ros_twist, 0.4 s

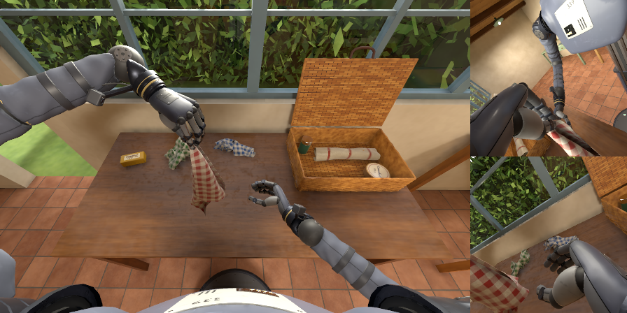R 422 -67 212, 26 90 -35, 96 -28 1, 33, tips 15 23 124, 21 71 125, 4 71 125, -12 72 121, -28 74 109. L 427 109 468, -18 -29 -94, 51 79 -34, 0, tips 13 -40 125, 20 -50 125, 4 -49 126, -13 -47 122, -28 -49 109. Base. Head 0 52. Camera 126 0 801, 62 0 -79, 0 -100 0

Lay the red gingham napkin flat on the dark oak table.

right_twist: {linear: {x: -0.002, y: 0.046, z: 0.012}, angular: {x: 0.00, y: -0.01, z: -0.19}}
right_gripper: {position: 0.034}
right_thumb: {thumb_x: 0.000, thumb_y: 0.000, thumb_z: 0.000}
right_index: {index_x: 0.000, index_y: 0.000, index_z: 0.000}
right_middle: {middle_x: 0.000, middle_y: 0.000, middle_z: 0.000}
right_ring: {ring_x: 0.000, ring_y: 0.000, ring_z: 0.000}
right_little: {little_x: 0.000, little_y: 0.000, little_z: 0.000}
left_twist: {linear: {x: -0.014, y: 0.001, z: 0.000}, angular: {x: 0.00, y: 0.00, z: 0.32}}
left_gripper: {position: 0.000}
left_thumb: {thumb_x: 0.000, thumb_y: 0.000, thumb_z: 0.000}
left_index: {index_x: 0.000, index_y: 0.000, index_z: 0.000}
left_middle: {middle_x: 0.000, middle_y: 0.000, middle_z: 0.000}
left_ring: {ring_x: 0.000, ring_y: 0.000, ring_z: 0.000}
left_little: {little_x: 0.000, little_y: 0.000, little_z: 0.000}
cmd_vel: {linear: {x: 0.000, y: 0.000}, angular: {z: 0.000}}
head: {pan: 0.00, tilt: 0.00}
